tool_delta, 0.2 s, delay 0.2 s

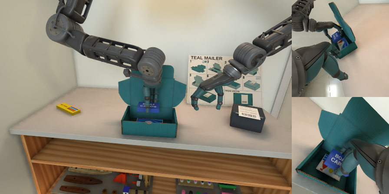R 16 283 632, 0 100 -1, 9 1 100, 55, tips 15 9 125, 20 79 125, 4 79 125, -12 79 122. L 242 260 588, 0 100 0, 100 0 -9, 71, tips 15 -4 125, 21 -89 126, 4 -90 126, -13 -90 121. Base. Camera 387, 1 36 93, 100 -2 0

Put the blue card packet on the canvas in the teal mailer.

R496506556500500499485t500519498i500489499m499495499r500497499 L500500500500500500499t500500500r500501501 B500500500
